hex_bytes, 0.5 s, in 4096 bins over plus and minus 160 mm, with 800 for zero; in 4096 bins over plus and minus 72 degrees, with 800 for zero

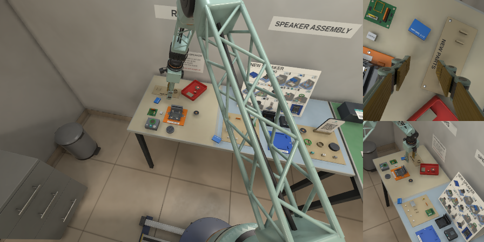R -84 834 838, -19 98 9, -1 -9 100, 62. Base. Camera 901, 0 81 58, 100 0 0

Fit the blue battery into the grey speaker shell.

B476E493E7D28AEA84A5E800800800
